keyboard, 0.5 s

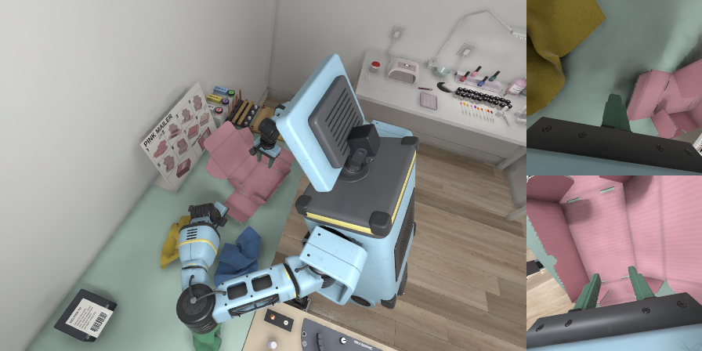R 79 941 719, -1 100 -3, -82 0 57, 49. L -91 1004 458, 24 91 34, 51 -41 76, 0. Base. Camera 1037, 6 82 56, 100 -8 0

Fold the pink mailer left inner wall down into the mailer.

R> d21 f5 w55 k1 e1 l5 z61
